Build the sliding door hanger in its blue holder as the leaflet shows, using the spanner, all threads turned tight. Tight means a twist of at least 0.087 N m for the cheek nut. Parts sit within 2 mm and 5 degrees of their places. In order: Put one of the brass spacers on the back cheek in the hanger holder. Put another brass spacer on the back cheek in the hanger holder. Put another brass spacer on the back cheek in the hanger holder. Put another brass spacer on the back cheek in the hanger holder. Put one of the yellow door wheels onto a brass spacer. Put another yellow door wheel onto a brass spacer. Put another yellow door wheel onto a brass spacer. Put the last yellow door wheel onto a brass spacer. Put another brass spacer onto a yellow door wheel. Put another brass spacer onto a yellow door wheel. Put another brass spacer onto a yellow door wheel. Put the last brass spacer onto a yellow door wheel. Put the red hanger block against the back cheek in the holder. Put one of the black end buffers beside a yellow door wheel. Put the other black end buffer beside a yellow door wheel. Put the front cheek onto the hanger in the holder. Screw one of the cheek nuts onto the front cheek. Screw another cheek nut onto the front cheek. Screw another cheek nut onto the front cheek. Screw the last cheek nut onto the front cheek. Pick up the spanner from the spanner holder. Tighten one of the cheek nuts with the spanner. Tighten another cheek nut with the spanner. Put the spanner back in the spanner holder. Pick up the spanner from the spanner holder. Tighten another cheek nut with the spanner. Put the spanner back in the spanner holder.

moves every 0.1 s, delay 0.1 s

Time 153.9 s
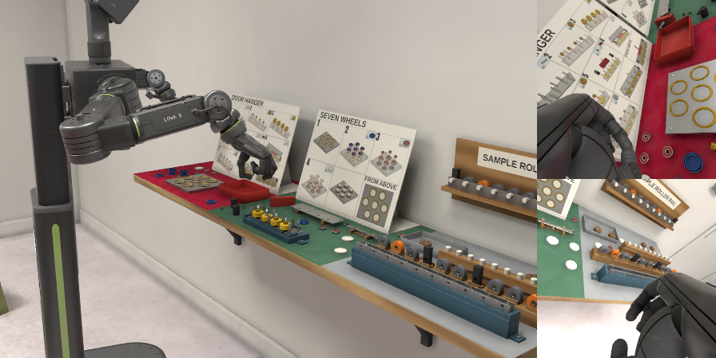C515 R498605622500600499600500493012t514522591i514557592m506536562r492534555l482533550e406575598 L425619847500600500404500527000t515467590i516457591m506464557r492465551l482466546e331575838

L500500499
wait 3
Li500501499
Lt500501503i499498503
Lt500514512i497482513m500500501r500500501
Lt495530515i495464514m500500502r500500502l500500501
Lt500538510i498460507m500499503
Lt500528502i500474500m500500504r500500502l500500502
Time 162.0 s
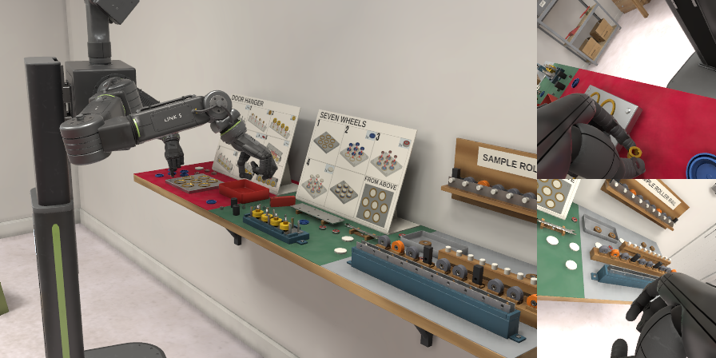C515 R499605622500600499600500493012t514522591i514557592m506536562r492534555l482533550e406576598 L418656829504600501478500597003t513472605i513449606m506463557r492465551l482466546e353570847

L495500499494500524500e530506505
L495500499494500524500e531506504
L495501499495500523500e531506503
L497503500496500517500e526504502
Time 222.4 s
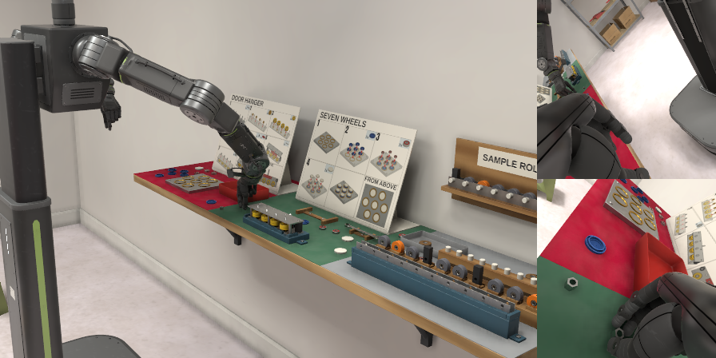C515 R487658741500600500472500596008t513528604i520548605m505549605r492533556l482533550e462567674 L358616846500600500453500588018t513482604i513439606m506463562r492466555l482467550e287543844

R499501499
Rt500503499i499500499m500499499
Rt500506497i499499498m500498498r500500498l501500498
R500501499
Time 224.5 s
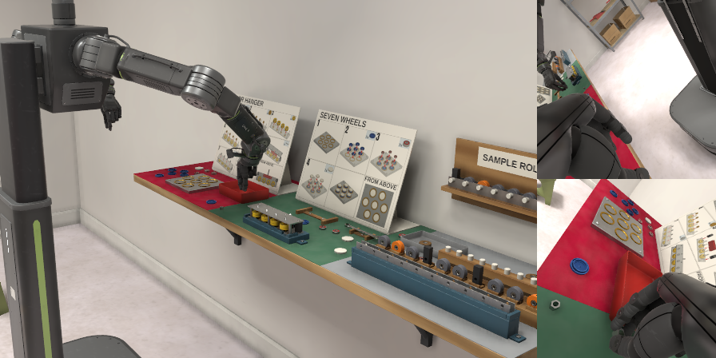C515 R487643741500600500473501596003t513530604i520545605m505546605r492533551l482533546e463557668 L359616845500600500453500588018t513482604i513439606m506463562r492466555l482467550e288543843

B510462500
B514452500
Rt501505499r500501499l500501499 B516444500
B517438500
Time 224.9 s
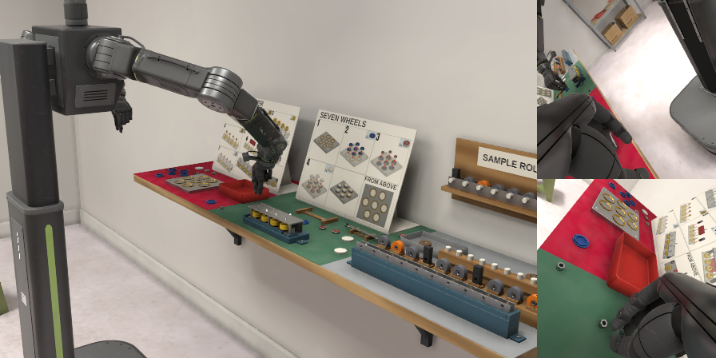C515 R501643729500600500473500596003t513530604i520545605m505546605r492533551l482533546e475557659 L373616834500600500453500589018t513482604i513439606m506463562r492466555l482467550e300543834

B517434500
B518432501
B518433501
B517437500
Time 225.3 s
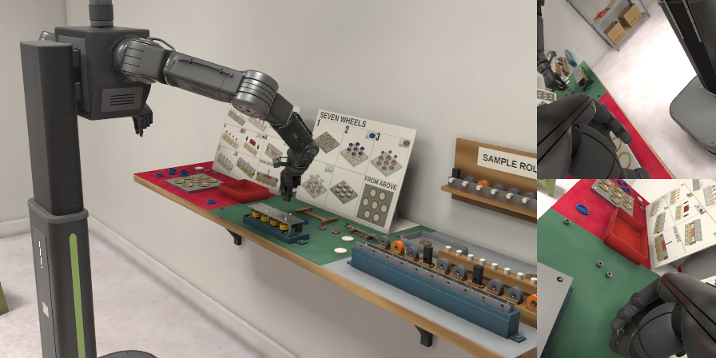C515 R523643712500600500472500596003t513530604i520545605m505546605r492534550l482534545e496557641 L395616816500600500453500588018t513482604i513439606m506463562r492466555l482467550e321543817

B516442500
B514449500
B512458500
B509468500
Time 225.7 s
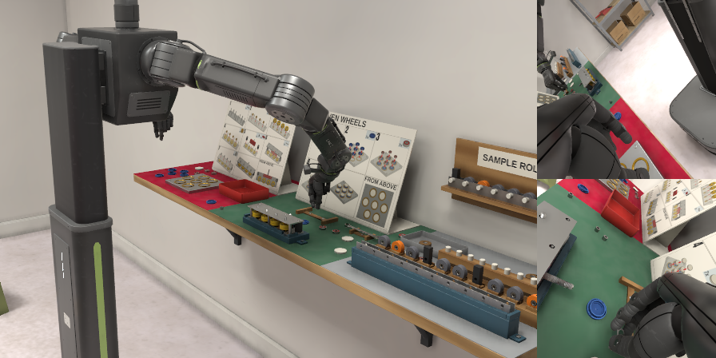C515 R542644697500600500472500596003t513530604i520545605m505546605r492534550l482534545e516557626 L414616801499600500453500588018t513482604i513439606m506463562r492466555l482467550e340543801

B506479500
hold
hold
hold
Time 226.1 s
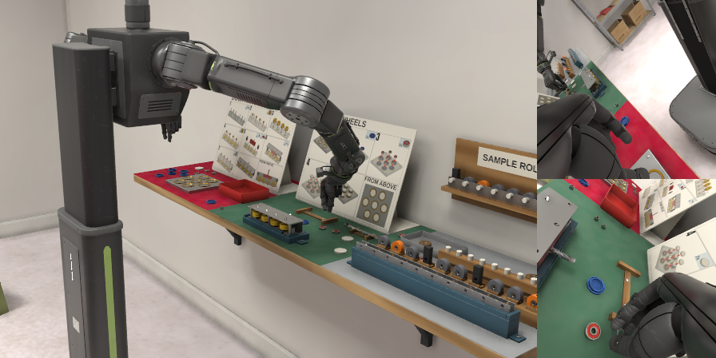C515 R548644692500600500472500596003t513530604i520545605m505546605r492534550l482534545e524557620 L420616796499600500453500588018t513482604i513439606m506463562r492466555l482467550e348543795

hold
R501500499
hold
hold
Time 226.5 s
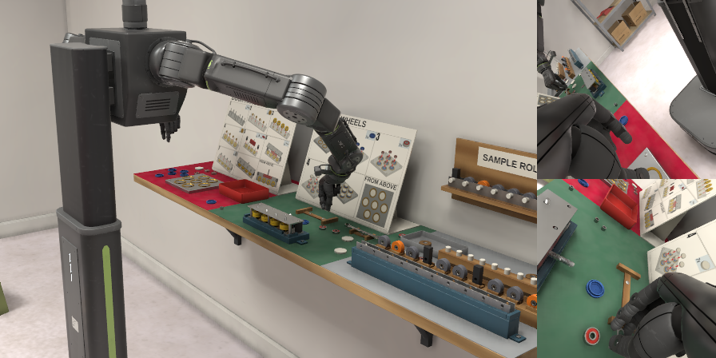C515 R547643693500600500472500596003t513530604i520545605m505546605r492534550l482534545e524557620 L419616797500600500453500588018t513482604i513439606m506463562r492466555l482467550e348543795

hold
hold
R493498501500490500500
R488498502500478500500
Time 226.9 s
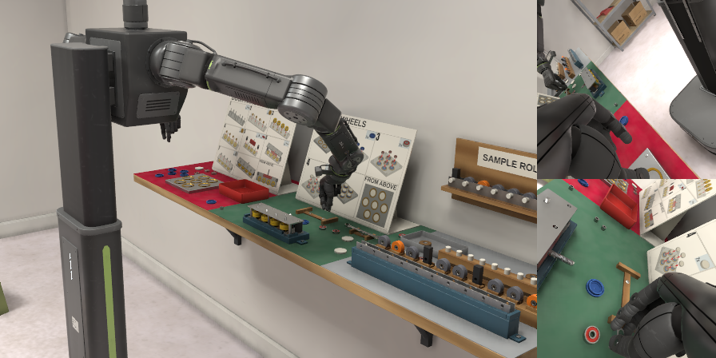C515 R547643693500600500472500596003t513530604i520545605m505546605r492534550l482534545e524557620 L419616797500600500453500588018t513482604i513439606m506463562r492466555l482467550e348543795

R482498503500467500500
R478498503500459500500
R475497504500454500500e506504526
R472496505500450500500e507503531
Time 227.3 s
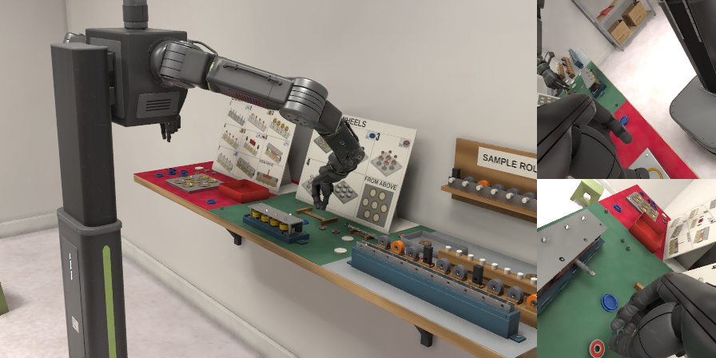C515 R542643694501600500443500582003t513530604i520545605m505546605r492534550l482534545e524559623 L419616797500600500453500588018t513482604i513439606m506463562r492466555l482467550e348543795

R471496505500447500500e507502534
R471496505500446500500e506501535
R470496504499446501500e506501539
R470496504499446501500e506496542
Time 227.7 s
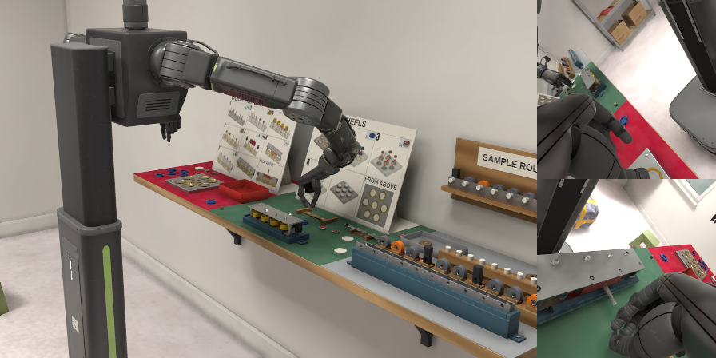C515 R534642696501600501408501540003t513530604i520545605m505546605r492534550l482534545e527560632 L419616797500600500453500588018t513482604i513439606m506463562r492466555l482467550e348543795

R470496505499445501500e506488547
R471496505499445500500e505481549
R471496505499445500500e503479550
R471496504499445500500e500478549
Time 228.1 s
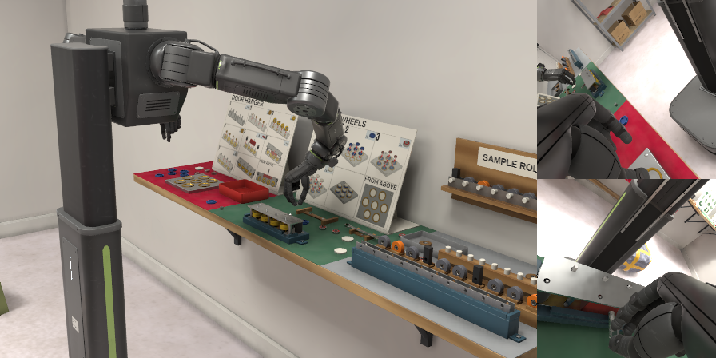C515 R525641698500600501401500484003t513530604i520545605m505546605r492534550l482534545e529557644 L419616797500600500453500588018t513482604i513439606m506463562r492466555l482467550e348543795

R471496504499445500500e497479549
R471496503500446500500e495482547
R471496504500446500500e492480549
R471496504500446500500e490479547
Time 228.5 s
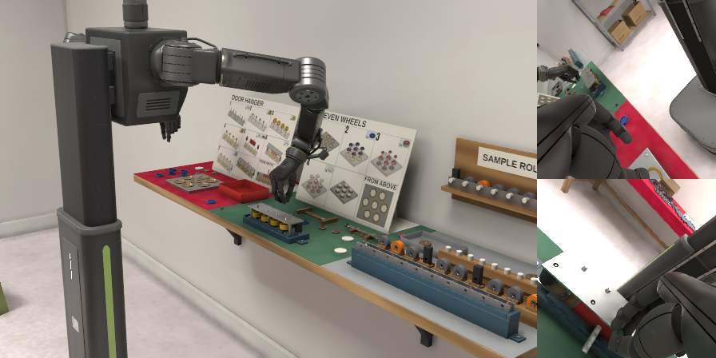C515 R516640699500600501426500433003t513530604i520545605m505546605r492534550l482534545e529551659 L419616797500600500453500588018t513482604i513439606m506463562r492466555l482467550e348543795

R471496504499445500500e488483545
R471496504499446500500e484482548
R471497503499447500500e481480548
R472498503500449500500e480481546
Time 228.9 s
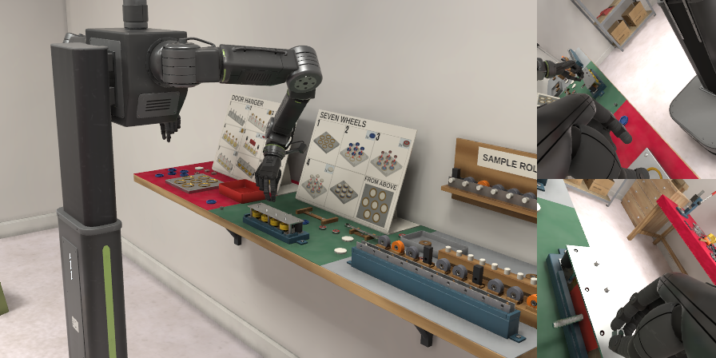C515 R507639701500600500475500403003t513530604i520545605m505546605r492534550l482534545e526545672 L419616797500600500453500588018t513482604i513439606m506463562r492466555l482467550e348543795

R475499503500454500500e481488537
R479502502500460500500e483494531
R485506501500471500500e487501521
R490509500500481500500
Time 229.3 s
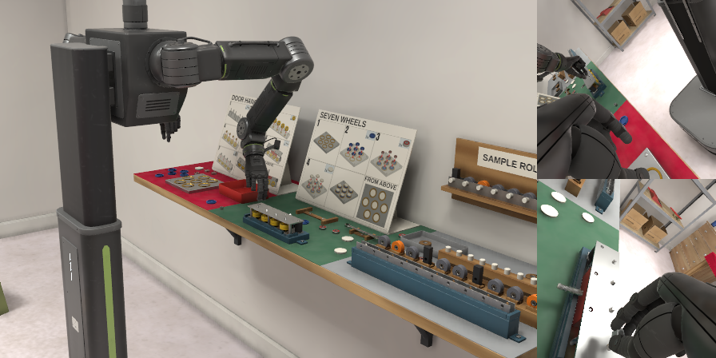C515 R500639703500600500522500403003t513530604i520545605m505546605r492534550l482534545e520540685 L419616797500600500453500588018t513482604i513439606m506463562r492466555l482467550e348543795

hold
R497505500
hold
hold
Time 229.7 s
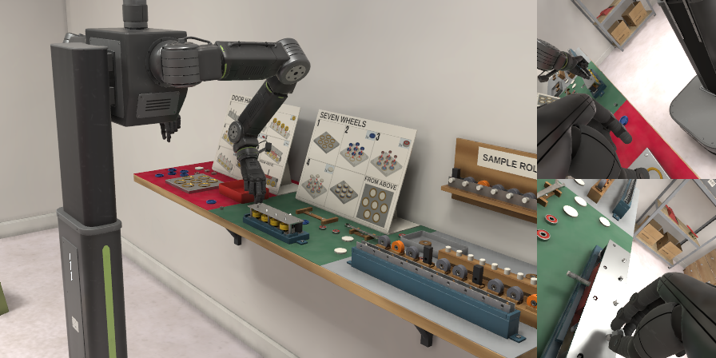C515 R498641703500600500534500406003t513530604i520545605m505546605r492534550l482534545e518542689 L419616797500600500453500588018t513482604i513439606m506463562r492466555l482467550e348543795

hold
R501500498499500501500
R502501498
R502503498499500502500
R501503498
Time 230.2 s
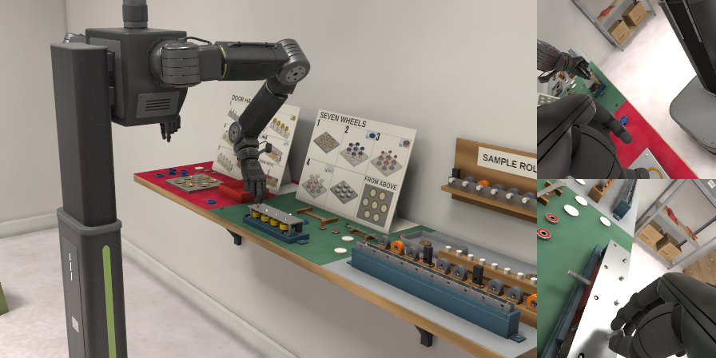C515 R498642703499600499534500406003t513530604i520545605m505546605r492534550l482534545e518542689 L419616797500600500453500588018t513482604i513439606m506463562r492466555l482467550e348543795

R500504498
R499504499
R499504499
R500503499
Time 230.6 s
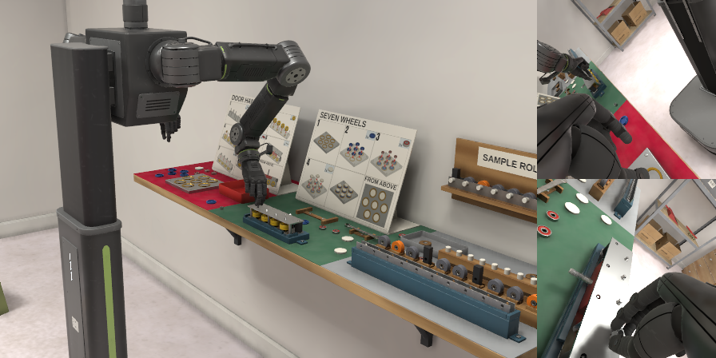C515 R498643703498600499534500406003t513530604i520545605m505546605r492534550l482534545e518543688 L419616797500600500453500588018t513482604i513439606m506463562r492466555l482467550e348543795

R500502499
hold
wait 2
R500500498500503500500
R500500498500508500500
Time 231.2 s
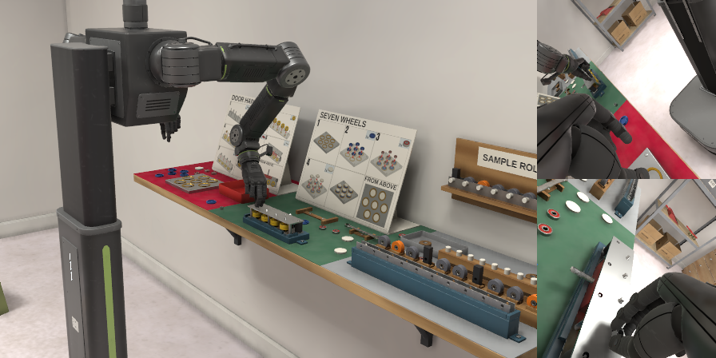C515 R498644703498600499534500406003t513530604i520545605m505546605r492534550l482534545e518544689 L419616797500600500453500588018t513482604i513439606m506463562r492466555l482467550e348543795

R500500498500517500500
R500500498500527500500
R500500498500543500500e511508481
R500500498500557500500
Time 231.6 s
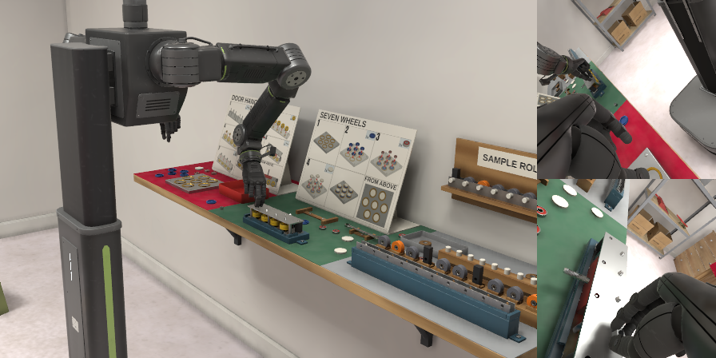C515 R498644703498600499521499402003t513530604i520545605m505546605r492534550l482534545e519545687 L419616797500600500453500588018t513482604i513439606m506463562r492466555l482467550e348543795

R500500498500568500500e518510463
R500500498500573500500
R500500498501576500500
R500500498501576500500e519519433
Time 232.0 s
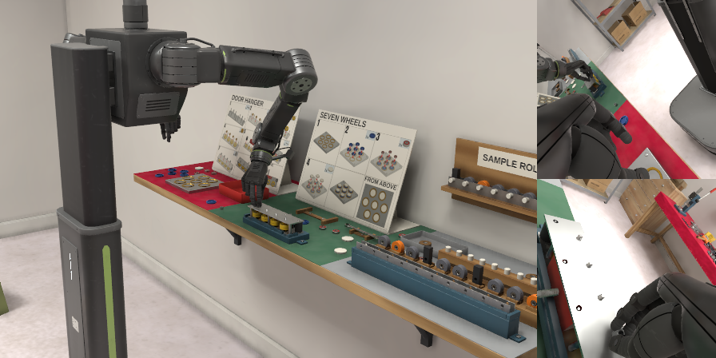C515 R498644703498600500459500409003t513530604i520545605m505546605r492534550l482534545e524548677 L419616797500600500453500588018t513482604i513439606m506463562r492466555l482467550e348543795

R500500498501577501500
R500500498500577501500
R500500498500577501500
R500500498500577501500
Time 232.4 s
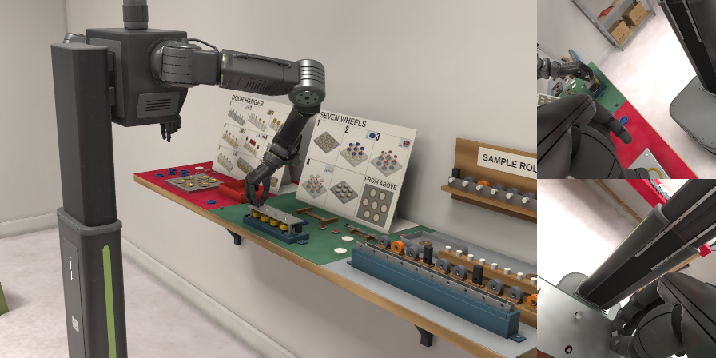C515 R498644703500600502406500466003t512530604i520544605m505546605r492534550l482534545e529553657 L419616797500600500453500588018t513482604i513439606m506463562r492466555l482467550e348543795

R500500498501576500500t503505498i500499499m500497498r500501499e499501436
R500500498501575500500e495503439
R500500498501570500500e493503448
R498499498502563501500e490509454
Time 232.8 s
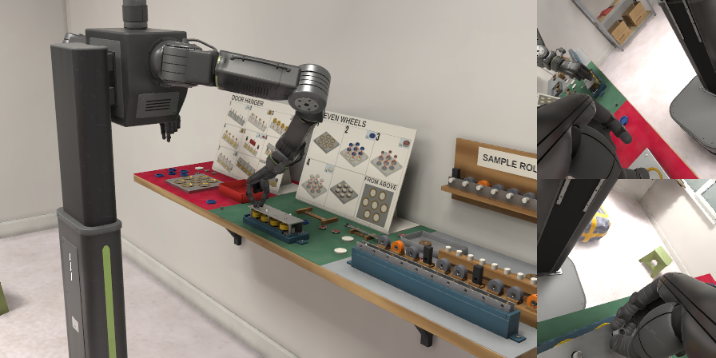C515 R498644703502600501410502543003t513531604i520545605m505547605r492535549l482534545e529554638 L419616797500600500453500588018t513482604i513439606m506463562r492466555l482467550e348543795

R497498499503557502500t501502500i499497500e484522452
R496498500503556502500
R498498500502558501500
R499498499502560499500t501504499
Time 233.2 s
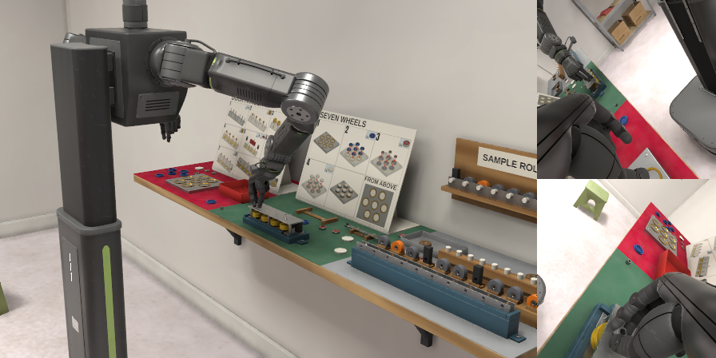C515 R498645703502600499453501588003t513530604i520545605m506547605r492535549l482534545e525559624 L419616797500600500453500588018t513482604i513439606m506463562r492466555l482467550e348543795

R501498499502562498500t501505499i500500499
R502498499502563498500i500501500
R502498500502566498500t500503499
R502499500502570498500t499502499m499494498e474548512
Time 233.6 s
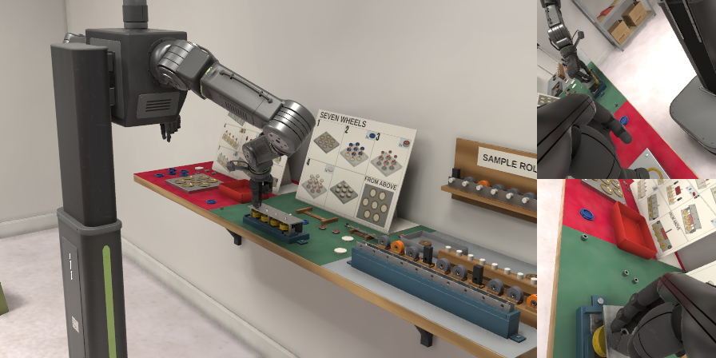C515 R497645703501600498513502599002t514532604i520544605m506549606r492535549l482534545e515573614 L419616797500600500453500588018t513482604i513439606m506463562r492466555l482467550e348543795

R501499500502565498500i500499500
R501498499502547498500
Rm500494497
Rt498502500m500495498
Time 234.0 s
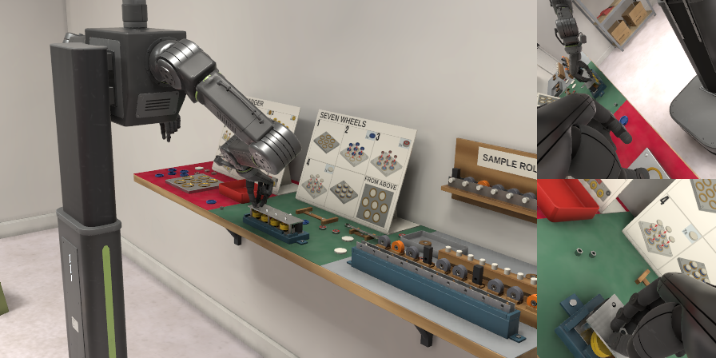C515 R498644703501600498571501570003t515531604i520545605m505548606r492535549l482534545e508586617 L419616797500600500453500588018t513482604i513439606m506463562r492466555l482467550e348543795

Rr500500501
Rt497502499l500500501
Rt497503499i499498499
Rt498502499i499499499m500497498
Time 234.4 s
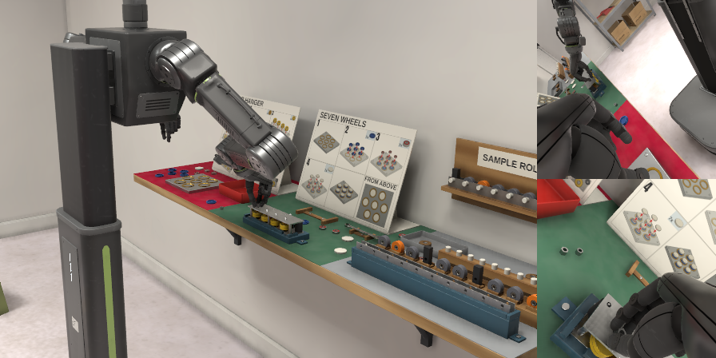C515 R498644703502600498578500563003t514530604i520545605m505547606r492535550l482534546e507588619 L419616797500600500453500588018t513482604i513439606m506463562r492466555l482467550e348543795

R500499498500498500500t500501500i500499500m500499500r500500499l500500499
R500499498501495500500t501499500i500501500m500501500l500500499
R501497498501490501500t500498500i500501500m500501500
R501496498501483501500t500497500i500502500m500502500
R501494499501473502500t500497500i500502500m500503500
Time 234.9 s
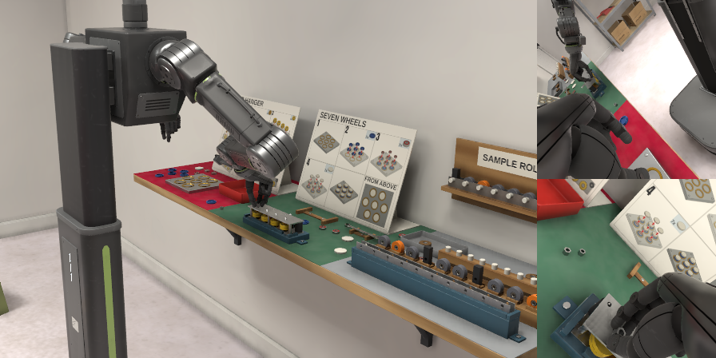C515 R498644703501600499574500567007t515529604i520547606m506549606r492535549l482534545e507587618 L419616797500600500453500588018t513482604i513439606m506463562r492466555l482467550e348543795

R500492499501461501500t499494500i500508499m500506499r500500502l500500501
R500492499501447501500t499496500r500499504l501499502
R499492498500435501500t498498500i500505500m500503500l501498503e526451492
R499494498500428501500r500499504e531447505
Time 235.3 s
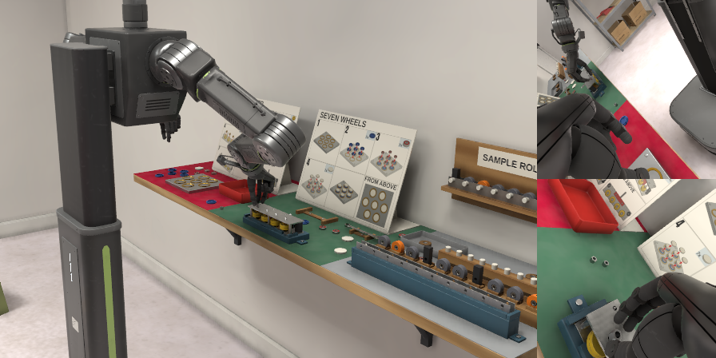C515 R498642703501600499541501591018t514523605i520554605m506554605r492534552l482533546e511579613 L419616797500600500453500588018t513482604i513439606m506463562r492466555l482467550e348543795

R500495499501427502500r500500502l500500501e534447522
R502495500502430502500r500500502l500500501
R504495501503434501500l500500501
R505496502502434501500l500500501
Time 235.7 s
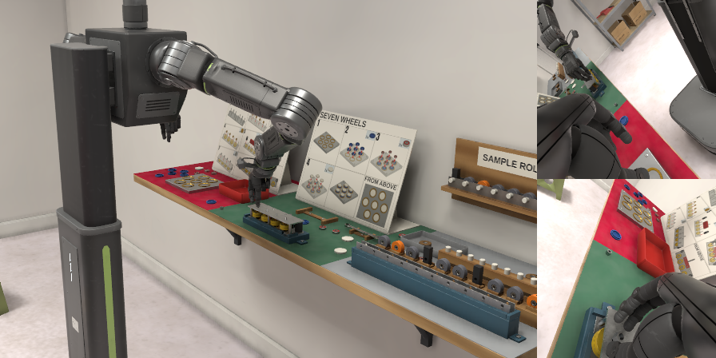C515 R497642702500600497466503594018t513524604i520555605m506555606r492534555l482532548e520564617 L419616797500600500453500588018t513482604i513439606m506463562r492466555l482467550e348543795

R503497502502430501500l500500501
R500497502501426502500
R498496501501424503500l500501501e507508553
R498496501501423503500e505507559
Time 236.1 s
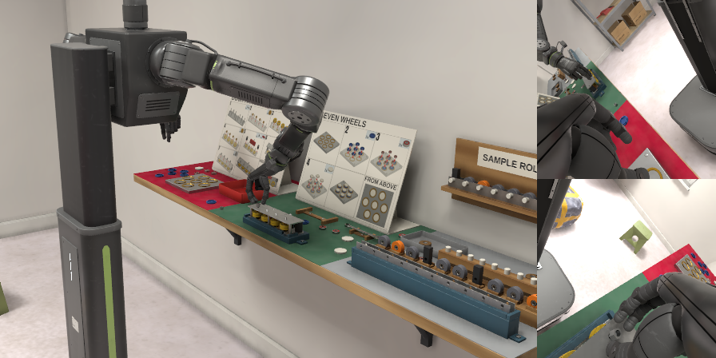C515 R499642702502600499413503549018t513524605i520555605m506555606r492534555l482532549e526559629 L419616797500600500453500588018t513482604i513439606m506463562r492466555l482467550e348543795

R499497500500423503500e503502564
R499499500500423502500e502488572
R499501500499423501500e498479580
R499502500499423500500e493470583
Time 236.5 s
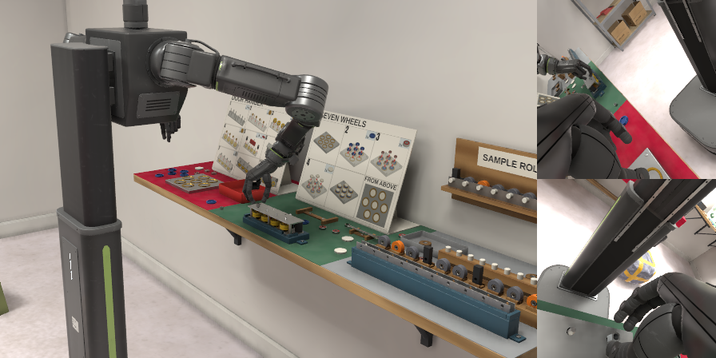C515 R498641703500600501404500471018t513524605i520555605m506555606r492534555l482533550e528560647 L419616797500600500453500588018t513482604i513439606m506463562r492466555l482467550e348543795

R500504499499423499500e487470579
R501505499499423499500e481473574
R501506498499425499500e478476565
R501505499499443499500e481483548
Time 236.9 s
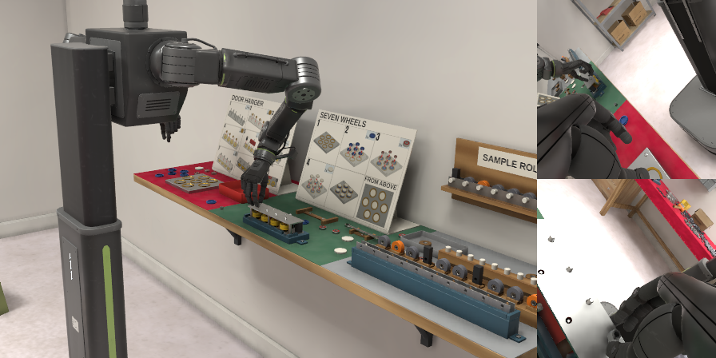C515 R498643703500600501454501411018t513524605i520555605m506555606r492534555l482533550e526552670 L419616797500600500453500588018t513482604i513439606m506463562r492466555l482467550e348543795

R501502499499464499500
hold
R501500498499494500500
hold
